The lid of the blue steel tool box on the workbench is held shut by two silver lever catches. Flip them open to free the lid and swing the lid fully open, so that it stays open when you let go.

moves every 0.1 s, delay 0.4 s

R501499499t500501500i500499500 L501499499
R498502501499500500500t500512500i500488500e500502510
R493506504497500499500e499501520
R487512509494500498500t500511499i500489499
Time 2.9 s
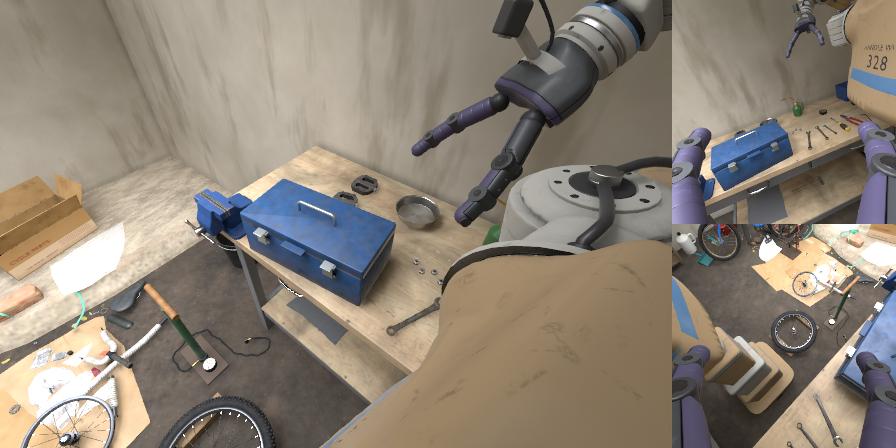C545 R528549324433573486493513599126t500426646i500574647e613524291 L408557271582507556554520418126t500575646i500426647e382556181

R482518513491501497500t500507499i500490499
R477525517489502497500t500506500i500489500
R473530520488502497500t500505500i500488500
R470535522487503496500t500506500i500488500
R469537522488505496500t500507500i500488500
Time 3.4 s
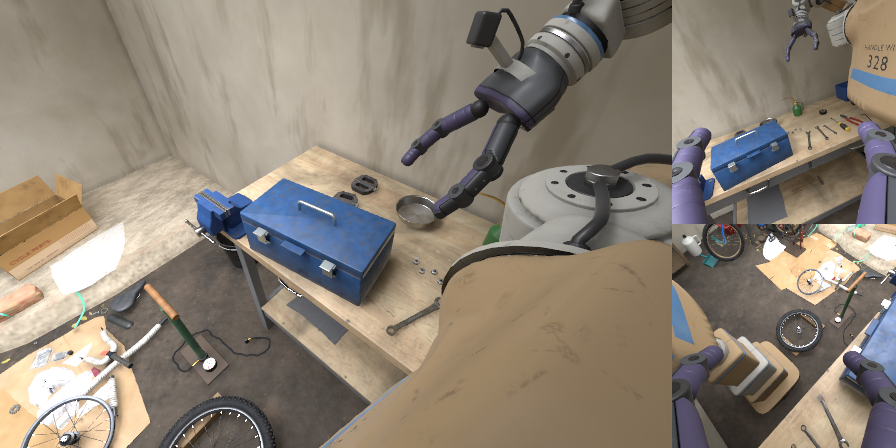C545 R523554328435573480494522597103t500440646i500559647e612522303 L408557271582507556554520418126t500575646i500426647e382556182

R470538522489506496500t500508500i500488500
R472538520490507496500t500508500i500488500
R472540519491509496500t500508500i500488500
R473540518493510496500t500508500i500488500
R476541517496512496500t500508500i500488500
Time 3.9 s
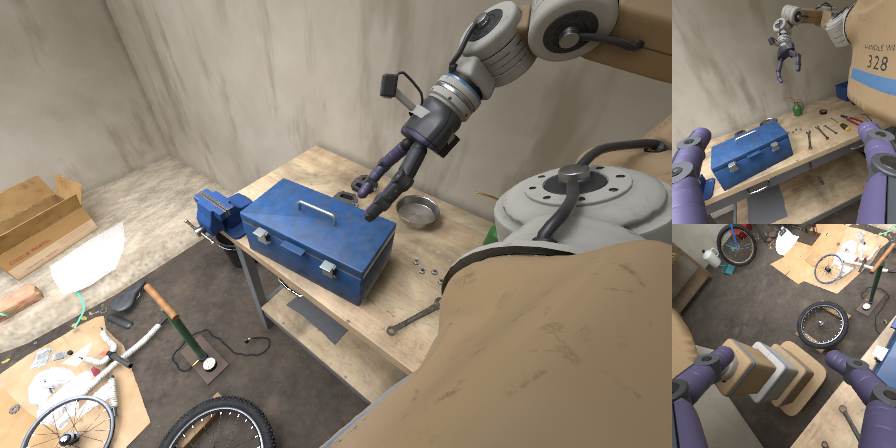C545 R510571337438572467500542591078t500449646i500543647e604523325 L408557271582507557554520418126t500575646i500426647e382556181

R478542516498514496500t500511500i500488500
R481542513501516496500t500512500i500488500
R485540510503517496500t500512500i500488500
R489537507505518496500t500512500i500495500
R493533504507518496500t500509500i500494500
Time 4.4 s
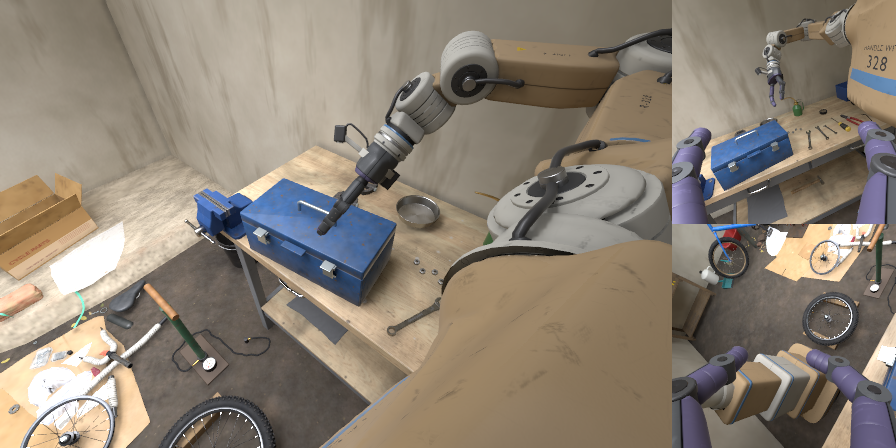C545 R496592348438571467518554582049t500461646i500526647e591533344 L409557270582507557554520418126t500575646i500426647e382556180

R496530501509518496500t500505500i500494500
R498527500511518496500t500505500
R500524498511517497500t500505500i500494500
R502522497511517497500t500505500i500494500
R504520496512517496500t500505500i500495500
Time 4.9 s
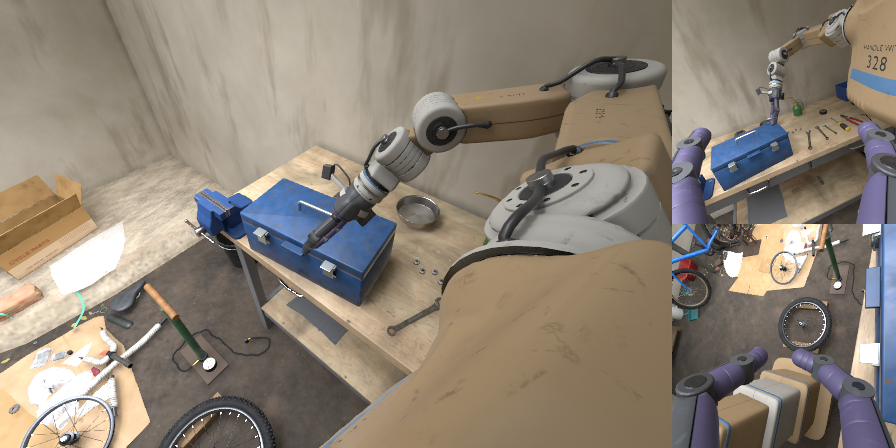C545 R489614353438578492548546575017t500479646i500513647e585541349 L409557270582507556554520418126t500575646i500426647e382556180

R505518495512516496500t500505500
R506517494512516496500t500505500
R506516493512515496500t500505500
R506515493513515496500t500505500
R509516492512515496500t500505500
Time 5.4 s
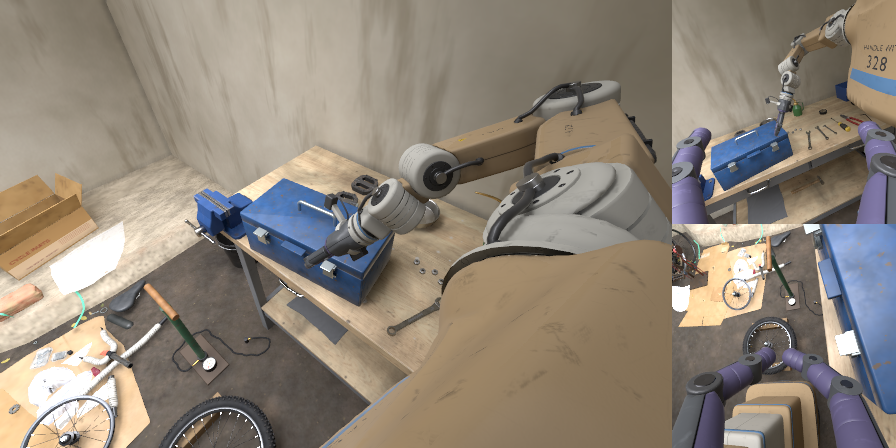C545 R490626353444580522569530566004t500485646i500506647e581548351 L409557270582507556554520418126t500575646i500426647e382556181

R509515493512515496500t500502499i500498499
R509513493512515496500t500508496i500487494
R508511493511513497500t500503498i500493497
R508509493510511497500
R506506495508508498500t500503499
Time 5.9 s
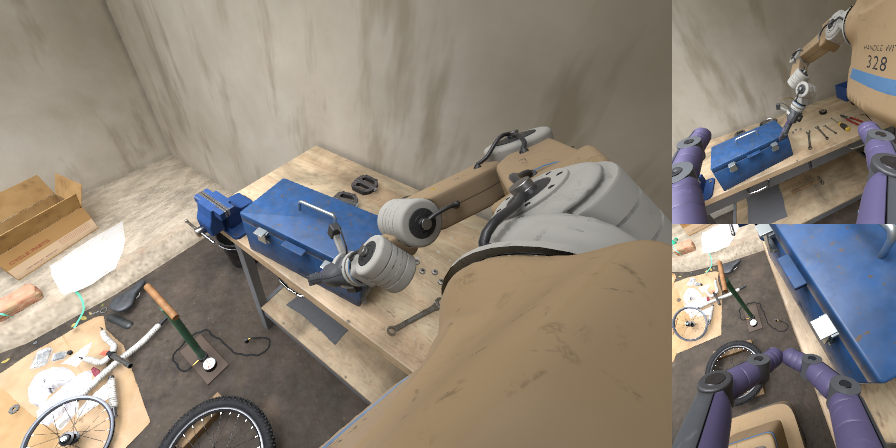C545 R494635351462575553587511548000t500492647i500506647e569569352 L409557270582507556554520418126t500575646i500426647e382556181

R505505496505507498500t500503499
R503502497503504499500i500495498
hold
hold
hold
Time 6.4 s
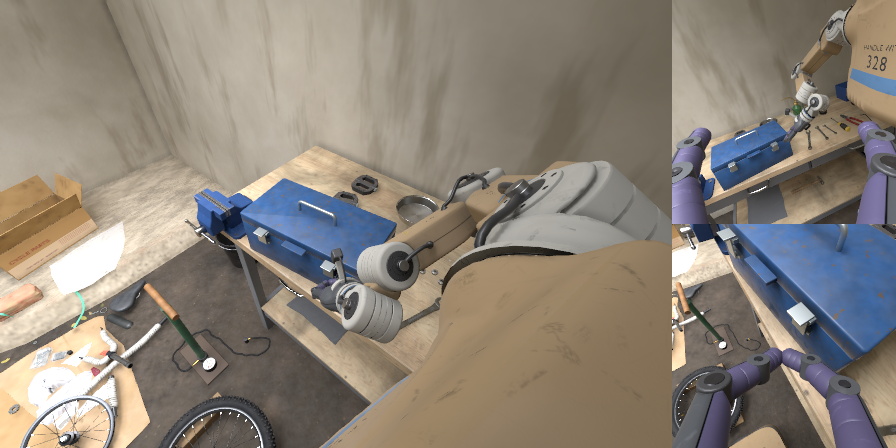C545 R497639349476568569595501532000t500491646i500504647e561582348 L409557270582507556554520418126t500575646i500426647e382556181

hold
Ri500496498
Rt500502499
hold
R502499500
hold
R501499499
R500499500
R498499506
R496499514
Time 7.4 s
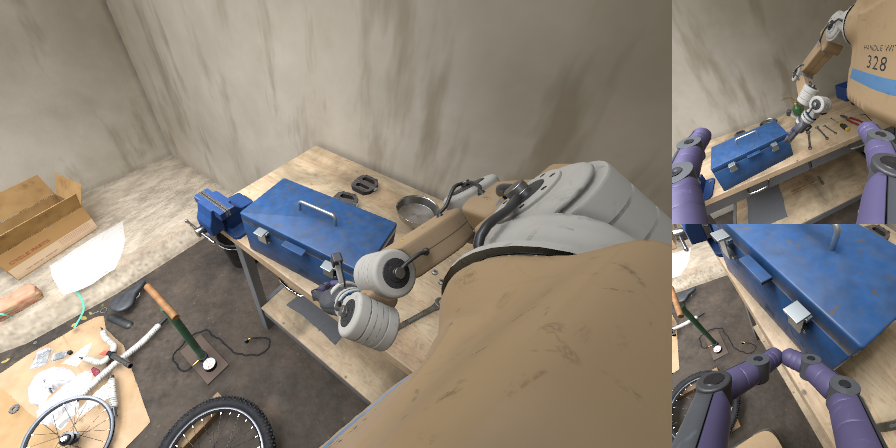C545 R498639349477567571595500531000t500491646i500504647e560583347 L409557270582507556554520418126t500575646i500426647e382556181

R494500522
R493502526
R493505527e494487510
R495507525e490486511
R498509520e485485512
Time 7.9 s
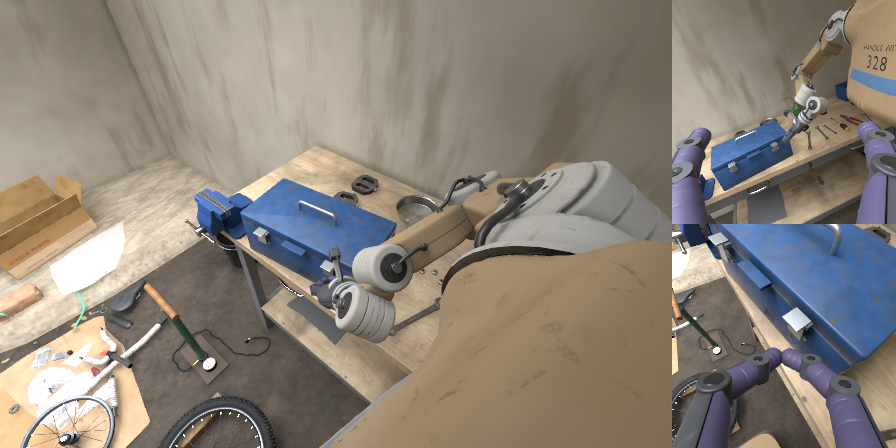C545 R496640353477567571595500531000t500491646i500504647e560582348 L409557270582507556554520418126t500575646i500426647e382556181

R500510514e480485512
R501510507500500499500e480489510
R502509502500500499500e482494505
R500508495e489504500
R497506491t500502498i500497498
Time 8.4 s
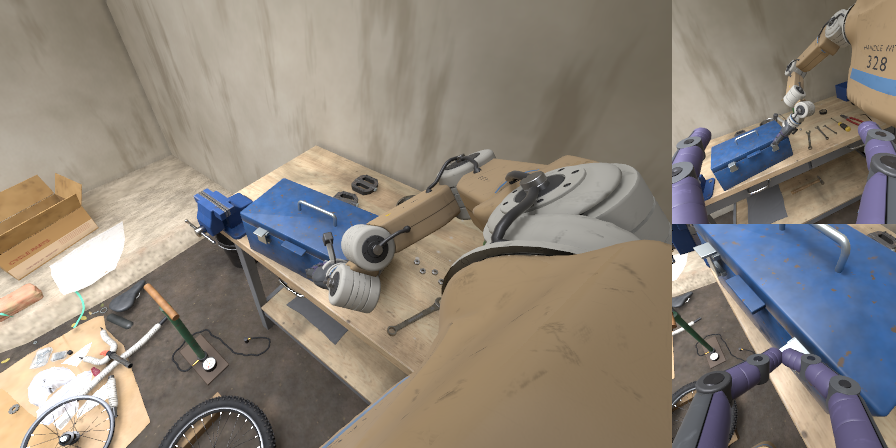C545 R493644365477567571595500531000t500491646i500504647e556575353 L409557270582507556554520418126t500575646i500426647e382556181

R495508489
R495509489 L502498499
R495511490t500502499i500498499
R496512490
R496513492
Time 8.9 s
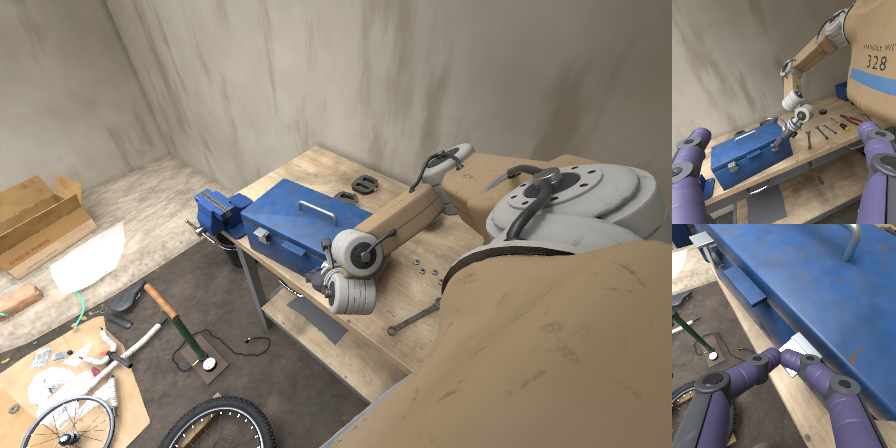C545 R492648364477567571595500531000t500490645i500503646e549575354 L409557270582507556554520418126t500575646i500426647e382556181

R498514494
R499515496
R500515497
R500513498
R500511499i500499499
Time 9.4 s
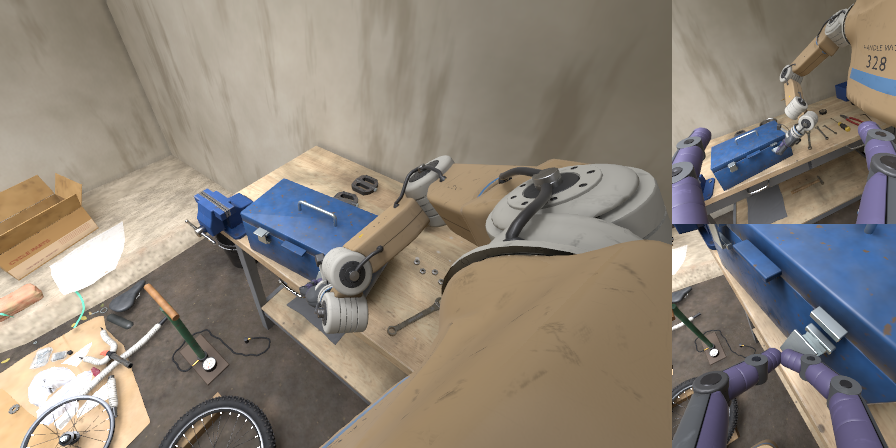C545 R489655360477567571595500531000t500490645i500504645e543578353 L409557270582507556554520418126t500575646i500426647e382556181

R500508498
R497503497
R491498495500501500500
R485493495501501501500
R479488500502502501500i500497499
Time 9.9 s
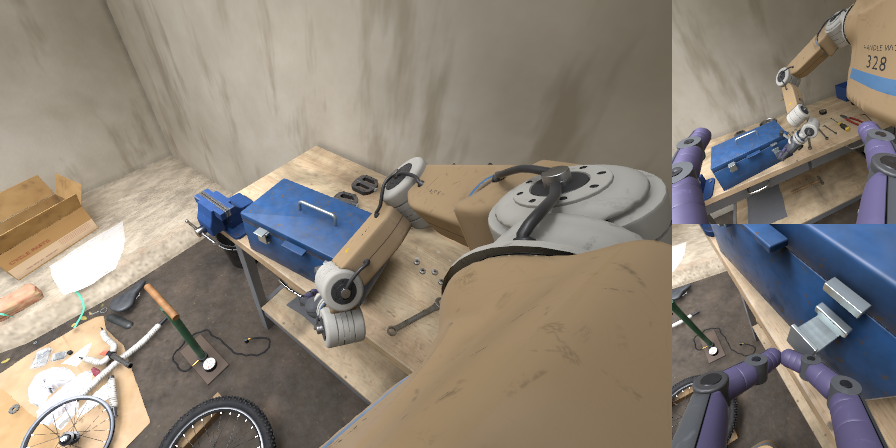C545 R489662359477567571595499531000t500490645i500504646e534579352 L409557270582507556554520418126t500575646i500426647e382556181

R472482507503503501500
R467479514503504500500
R465476518503504501500
R464475521503504501500
R464475523504505501500
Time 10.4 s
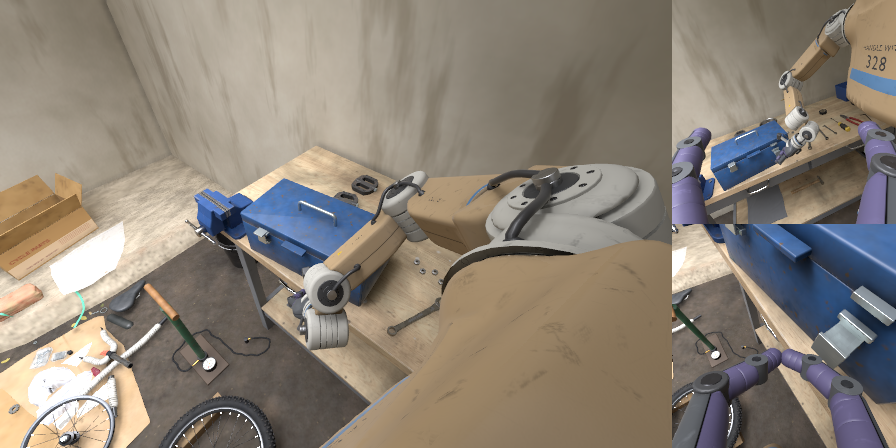C545 R481659358479565573596500528000t500491645i500504646e534583349 L409557270582507556554520418126t500575646i500426647e382556180

R466477523504504501500
R466478523503504502500
R470481520503503502500
R476486516502503501500
R482489512502502501500t500503499
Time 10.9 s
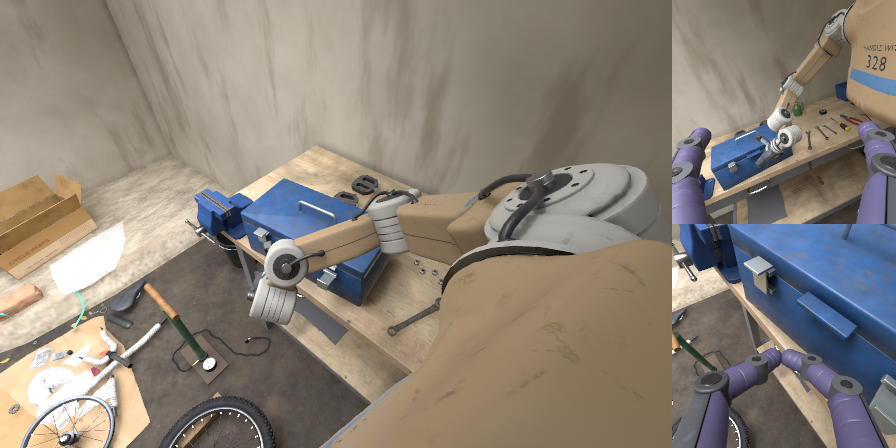C545 R463648369485561578598499520000t500491645i500504646e527587344 L409557270582507556554520418126t500575646i500426647e383556180

R487492507501501501500
R494495503501501501500
R499498501i500496499
hold
hold
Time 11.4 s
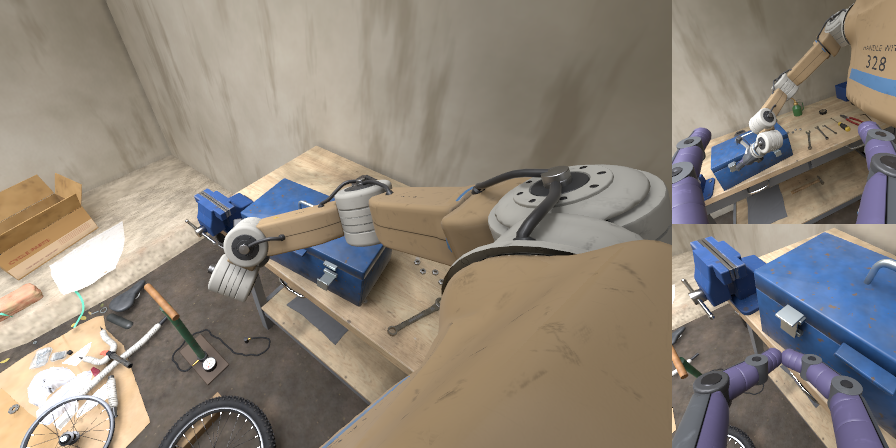C545 R449641378488558581599499515000t500491645i500504646e514581343 L409557270582507556554520418126t500575646i500426647e383557180

hold
Rt500502499
R502498499
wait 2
R502498500
R501498506
R500498513
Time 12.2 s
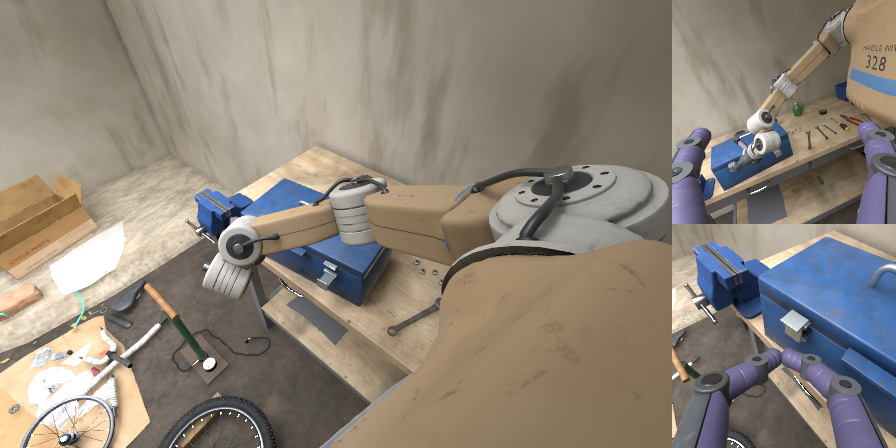C545 R448641379488557581599500514000t500491645i500504646e512580343 L409557270582507556554520418126t500575646i500426647e383557180

R499499520
R498500523
R499502525
R500504524
R502507520
R503509514
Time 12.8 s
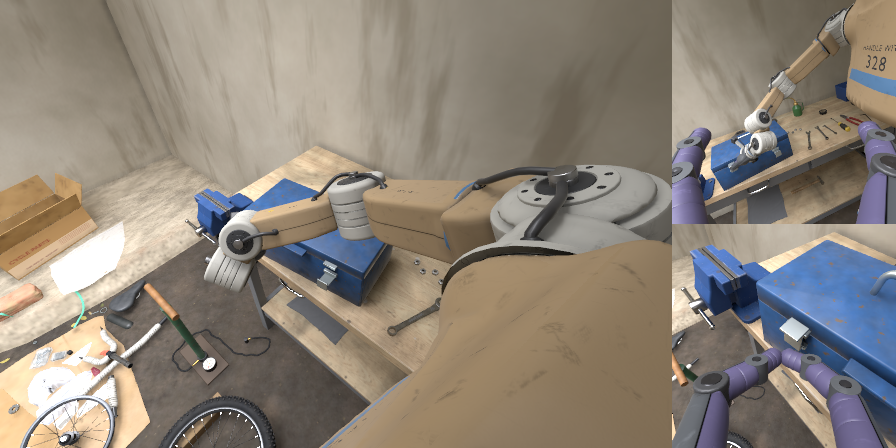C545 R447641385489557581599500514000t500491645i500504646e510576345 L409557270582507556554520418126t500575646i500426647e383557180

R503509507
R501508501
R499506495
R497505491i500497498
R496507488t500506498i500493496
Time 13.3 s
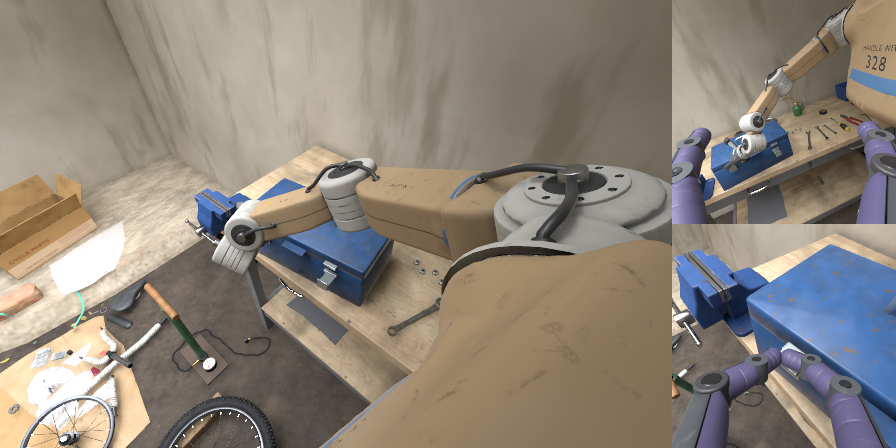C545 R447645395489557581599500514000t500491645i500504646e508574345 L409557270582507556554520418126t500575646i500426647e383557180

R496509488t500509497i500489495
R497510490
R497511490
R497512492i500488495
R498514493t500508497
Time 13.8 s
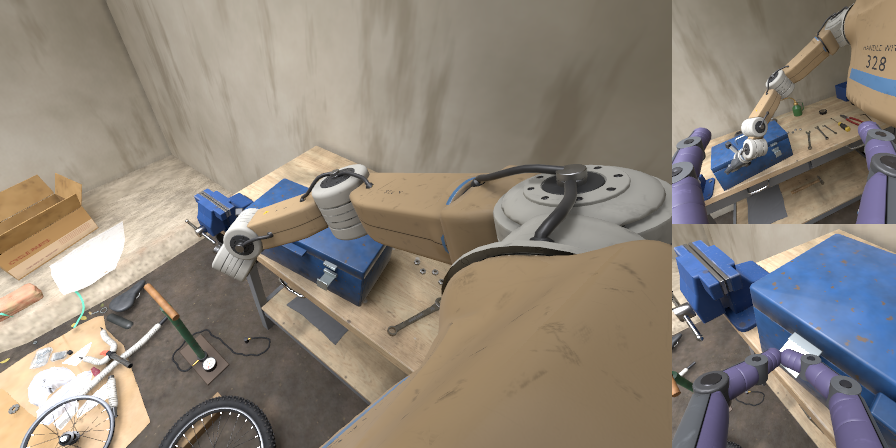C545 R445648393488557581599500514000t500491645i500504645e505576342 L409557270582507556554520418126t500575646i500426647e383557180

R500514496t500505498i500492497
R501514498t500502499i500497499
R503513500i500498499
R503511500
R502507499
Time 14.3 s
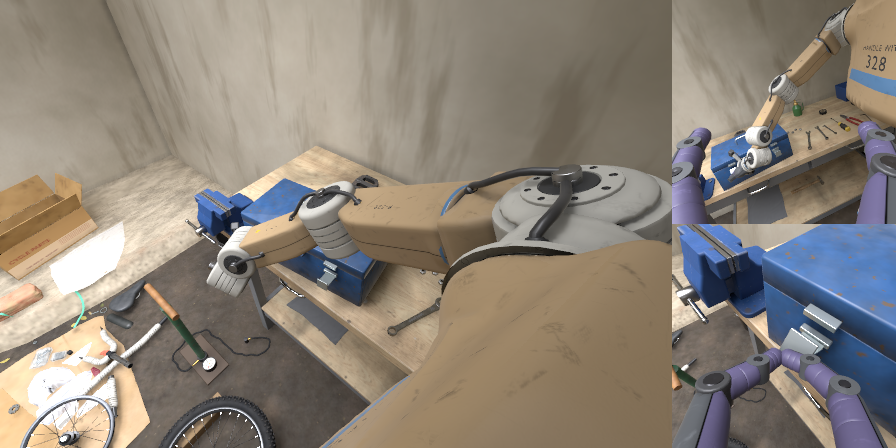C545 R443655389489557581599500514000t500491646i500503646e501579336 L409557270582507556554520418126t500575646i500426647e383557180

R502503496
R503497490
R506491484t500502499
R514486482
R524484482e527498527
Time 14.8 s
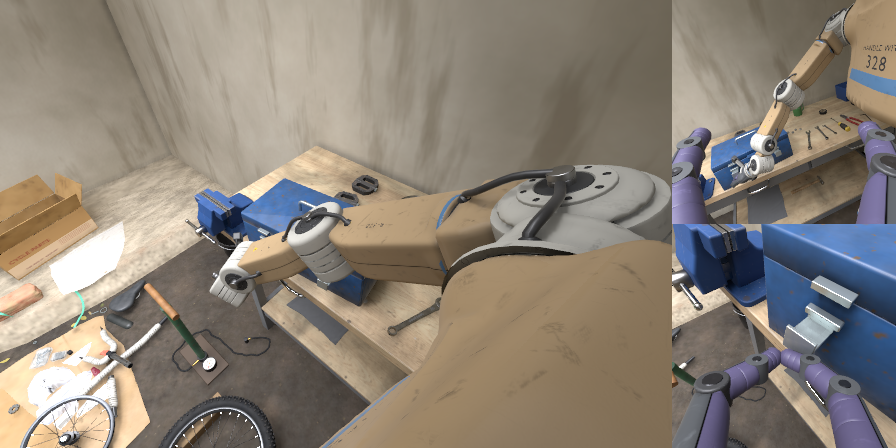C545 R442662388489557581599500514000t500490646i500504646e498583329 L409557270582507556554520418126t500575646i500426647e383557180

R529483484
R530484486
R526486489
R521489492
R512492495
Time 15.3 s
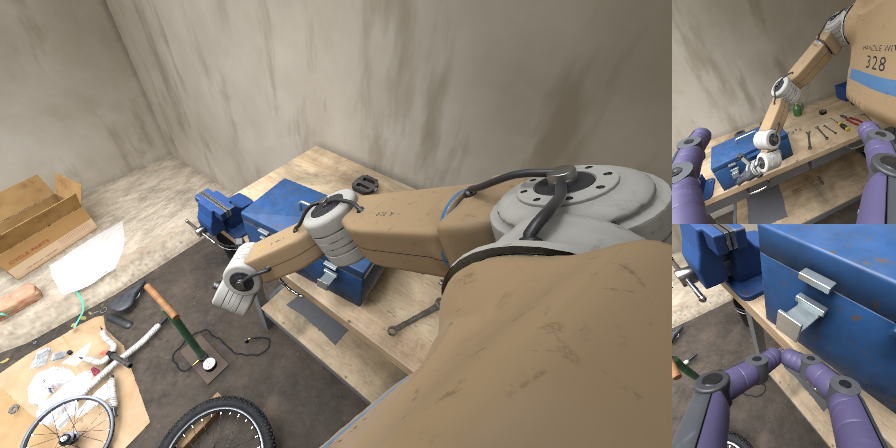C545 R447658381488557581599500515000t500490646i500504646e505582337 L409557270582507556554520418126t500575646i500426647e383557180

R505496498
hold
hold
R506504501500500500500
R511509502
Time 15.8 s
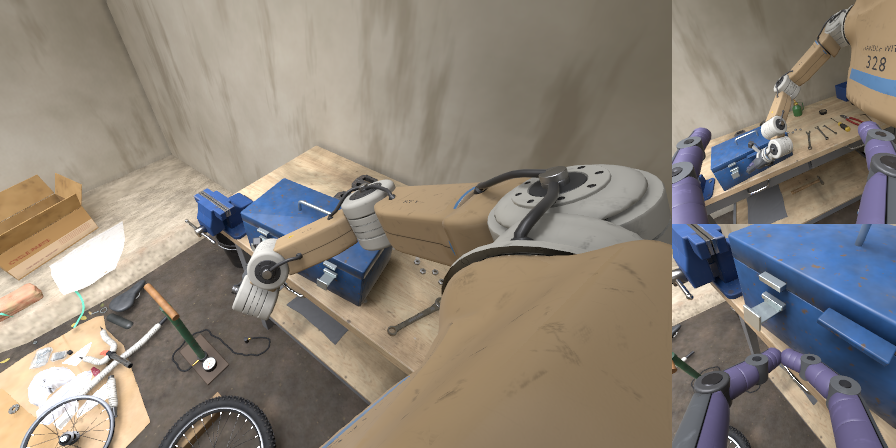C545 R458652376488557581599500514000t500490646i500504646e517583344 L409557270582507556554520418126t500575646i500426647e383556180

R517513504
R519515506
R520514510
R520510512
R517505513
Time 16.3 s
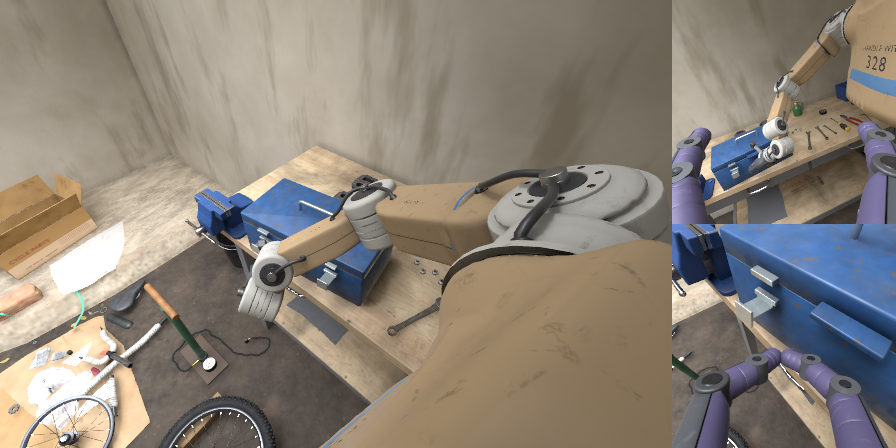C545 R460655376488557581599500514000t500490646i500504646e518583344 L409557270582507556554520418126t500575646i500426647e383557180

R513500512
R508494508
R504488504
R501482501502500500500
R500477499503500500500
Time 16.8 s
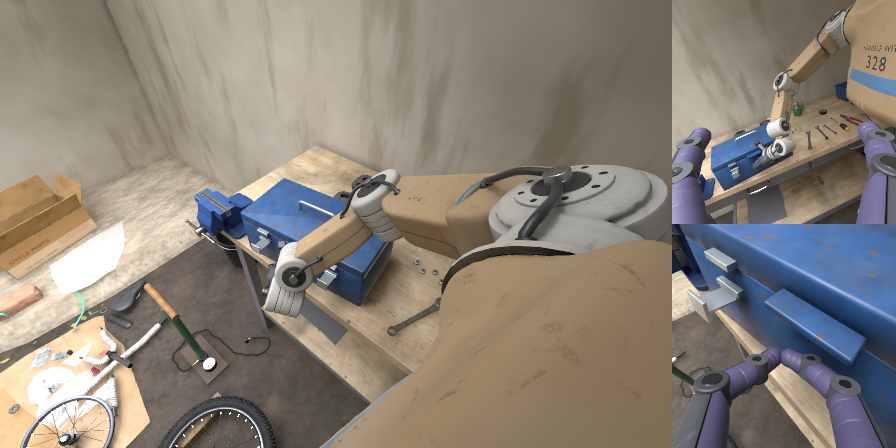C545 R469661382488557581599500514000t500490646i500504646e521581347 L409557270582507556554520418126t500575646i500426647e383557180

R501470500504500501500
R503463502505500501500
R506457507506500500500t500503499
R508454511505500500500
R510454515504501500500
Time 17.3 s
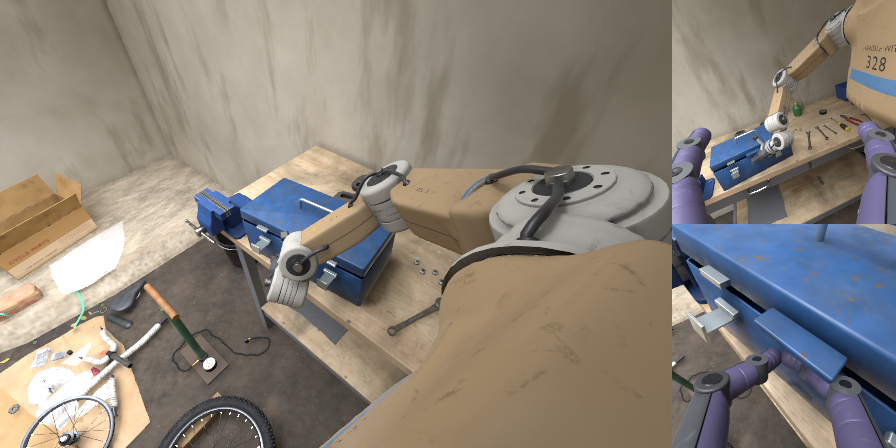C545 R471654383488555582599500515000t500490646i500504646e525579350 L409557270582507556554520418126t500575646i500426647e383556180

R512456517504501500500
R513458519e526493505
R514460521e527492504
R516463523e525494503
R518465526e523494502
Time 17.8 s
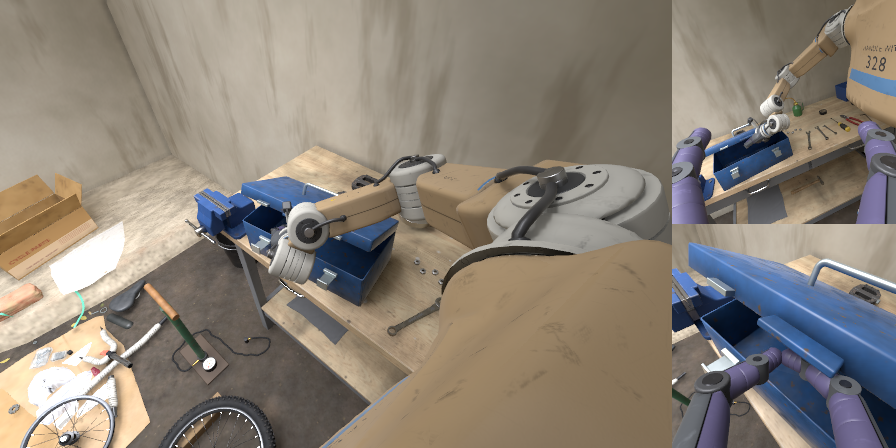C545 R474630390487548587599500514000t500491646i500504646e539576354 L409557270582507556554520418126t500575646i500426647e383557180

R519468528t500502499e520491503
R519472528e517487505
R520475530e516480507
R521479530e516475508
R522482532e517472507
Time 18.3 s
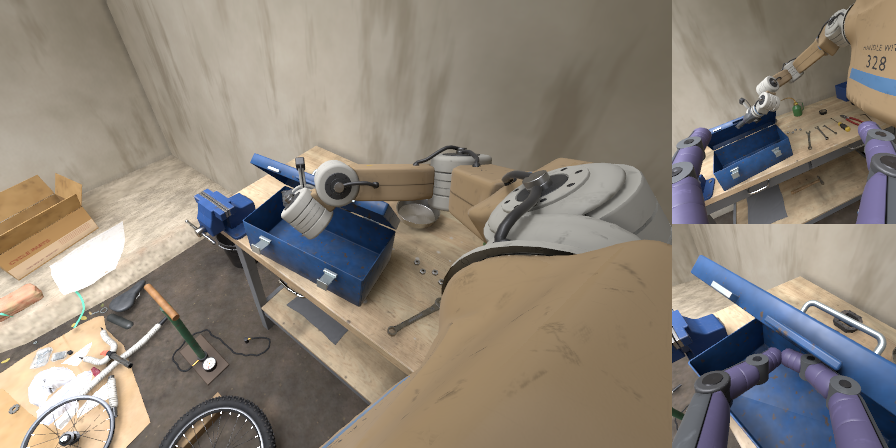C545 R481614401488548587599499514000t500491646i500504646e550574354 L409557270582507556554520418126t500575646i500426647e383557180

R521486532
R522489533
R522492533
R520495530
R518497526
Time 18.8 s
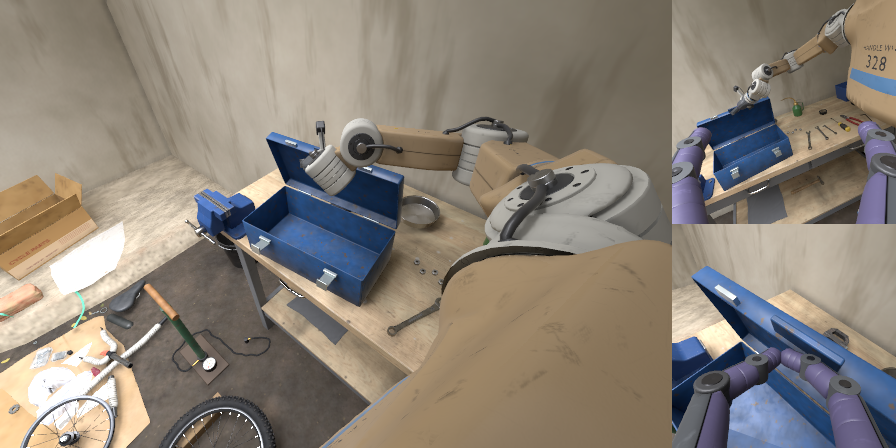C545 R491604418488547587599499514000t500490646i500504646e560564357 L409557270582507556554520418126t500575646i500426647e382556180

R514499520
R510500514
R506499507
hold
hold
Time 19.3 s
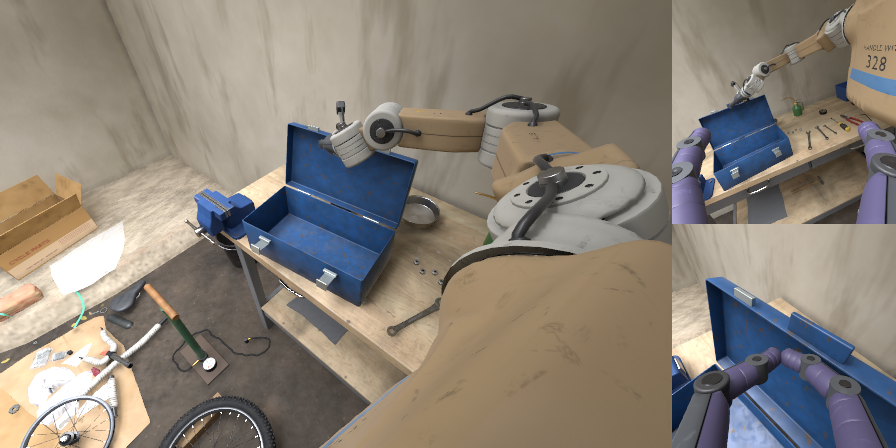C545 R501602434488547587599499514000t500490646i500504646e567556357 L409557270582507556554520418126t500575646i500426647e382557180

hold
hold
hold
R499498497
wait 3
R500498489
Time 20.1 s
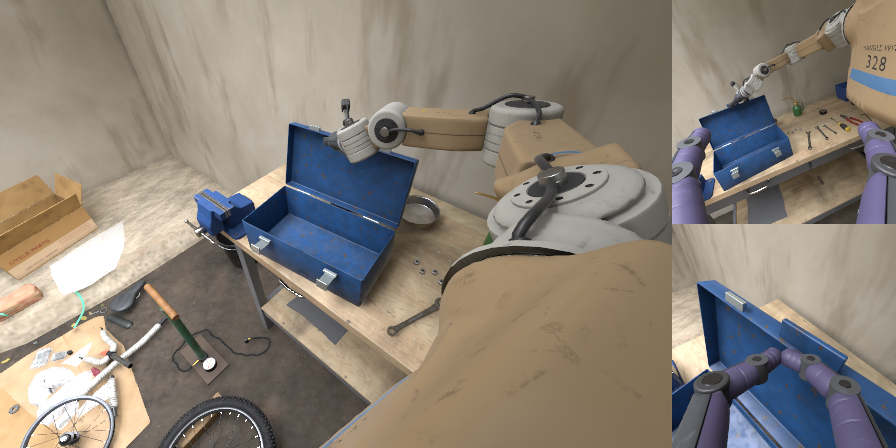C545 R503602437488547587599500514000t500490646i500504646e568555357 L409557270582507556554520418126t500575646i500426647e382557180

R500498479i500498499
R500498469t500499499i500502499
R499498463t500496500i500507500
R499498457t500482501i500522501
R498499454500500500500t500493501i500511501
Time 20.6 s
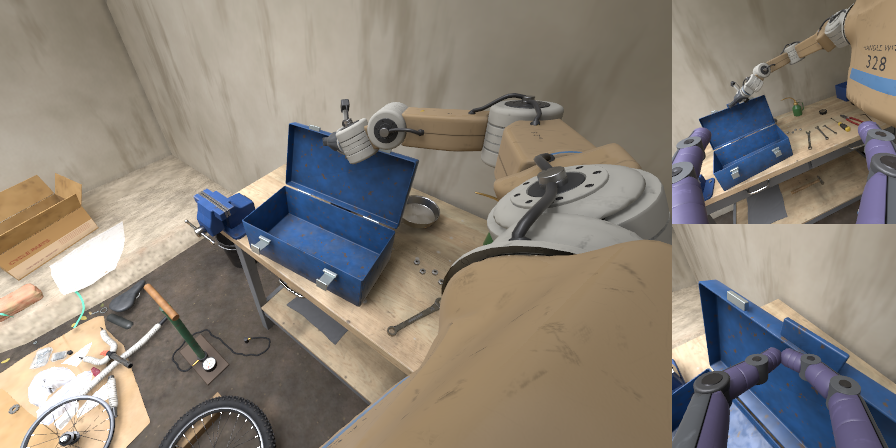C545 R503602436488547587599500514000t500490646i500504646e568555356 L409557270582507556554520418126t500575646i500426647e382556180

R499499464t500486500i500518500
R499499478t500481500i500522500
R499499484
R495498485500500500500e484535495
R496498485e486555485
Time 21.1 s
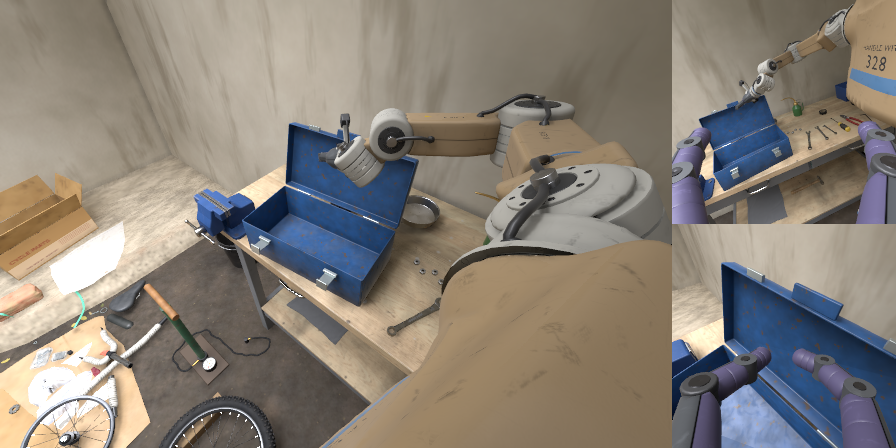C545 R502602416487547587599500515023t500478646i500518647e571555356 L409557270582507556554520418126t500575646i500426647e382556180

R500500484500500500500e489565473
R504500482t500490500i500510500e487569461
R505500475501502500500t500487500i500513500e486568452
R505500472501503499500t500491500i500509500e489551456
R503499474t500485499i500516499e495526471
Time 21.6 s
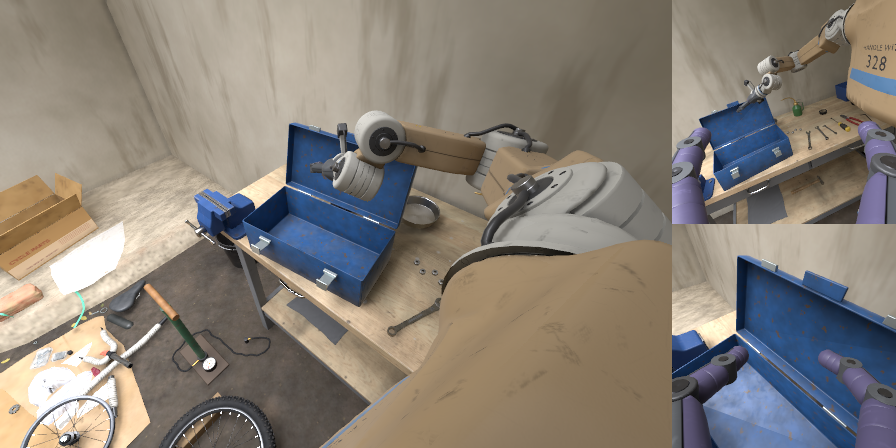C545 R500602407485547587599501516063t500460646i500539647e565569353 L409557270582507556554520418126t500575646i500426647e382557180

R502498481t500477500i500524500e500510486
Rt500481501i500521500e501502496
R501498497500500500500t500491500i500513499
Rt500495499
Rt500497499
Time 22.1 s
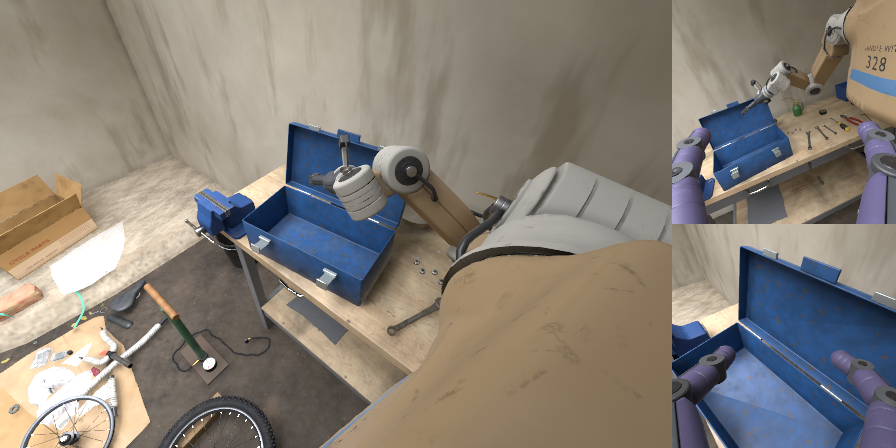C545 R501602397487547587599500515089t500447646i500552647e561597333 L409557270582507556554520418126t500575646i500426647e382556181

Rt500498499
hold
hold
hold
R501498500
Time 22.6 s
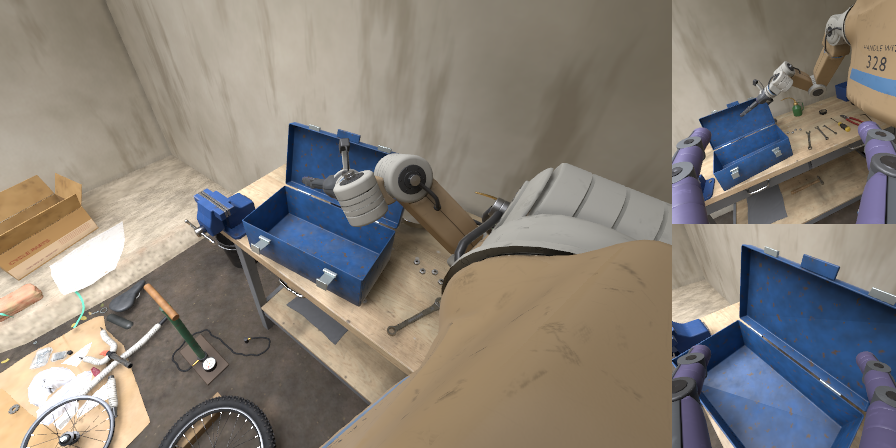C545 R501602395487547587599500515126t500425646i500574647e561598331 L409557270582507556554520418126t500575646i500426647e382556180

hold
hold
hold
hold
hold
hold
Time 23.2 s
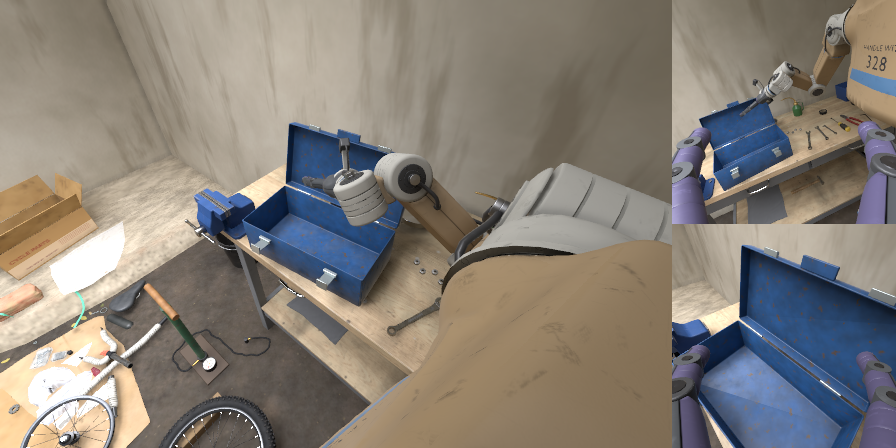C545 R501602395487547587599500515126t500426646i500574646e561598332 L409557270582507556554520418126t500575646i500426647e382556180

hold
hold
hold
hold
hold
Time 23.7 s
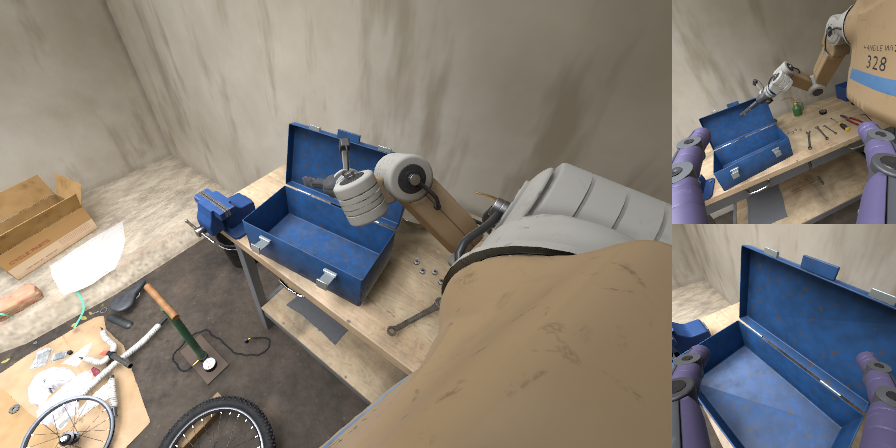C545 R501602395487547587599500515126t500426646i500574646e561598332 L409557270582507556554520418126t500575646i500426647e382556180

hold
hold
hold
hold
hold
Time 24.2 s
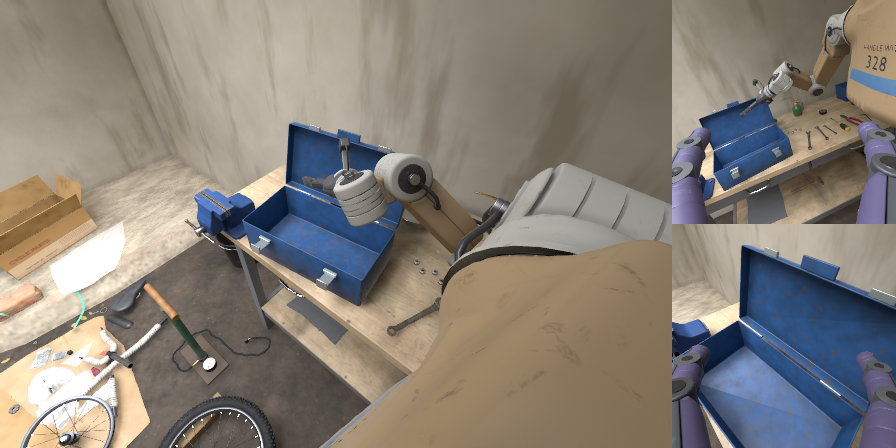C545 R501602395487547587599500515126t500426646i500574646e561598332 L409557270582507556554520418126t500575646i500426647e382556180

done
